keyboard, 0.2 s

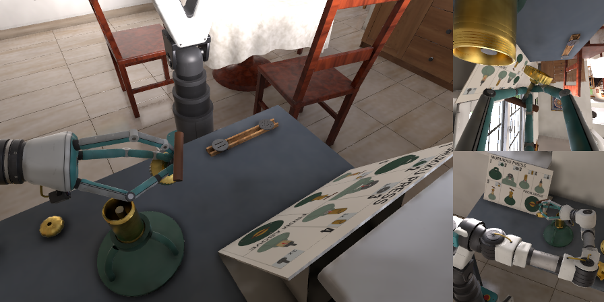R -84 340 284, 90 33 30, -12 -46 88, 6, tips 0 -8 198, 10 5 200, -7 6 200. Camera 560, 1 74 67, 100 -2 0

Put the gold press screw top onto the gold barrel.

> a29 r19 s23 k9 l10 z2
